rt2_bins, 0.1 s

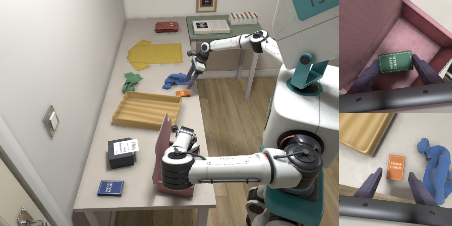R 619 -486 85, 36 20 -91, 50 -87 0, 69. L 452 86 39, 17 -11 -98, -56 -83 0, 86. Base. Camera 178 733 988, 32 -68 -66, -92 -40 -3

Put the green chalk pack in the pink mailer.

0 128 128 128 128 128 128 118 128 128 124 128 128 128 91 128 128 128
